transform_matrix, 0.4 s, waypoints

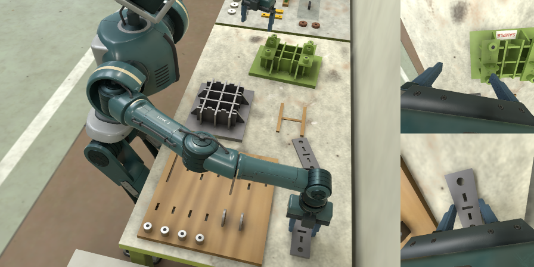R 629 -369 871, -1 1 -100, 100 0 -1, 52. L 360 439 1019, -1 1 -100, 93 -36 -1, 110. Base. Camera 500 -1037 1875, -17 68 -71, 97 25 0
right matrix: 0.000 1.000 -0.006 0.629 1.000 0.000 0.008 -0.369 0.008 -0.006 -1.000 0.871; gripper: 0.052
left matrix: 0.361 0.932 -0.007 0.360 0.932 -0.361 0.008 0.439 0.005 -0.009 -1.000 1.019; gripper: 0.110
base: 0.000 0.000 0.000

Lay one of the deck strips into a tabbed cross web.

right matrix: 0.044 0.999 0.000 0.618 0.999 -0.044 0.010 -0.358 0.010 0.000 -1.000 0.952; gripper: 0.042
left matrix: 0.361 0.932 -0.006 0.360 0.932 -0.361 0.007 0.440 0.004 -0.008 -1.000 1.020
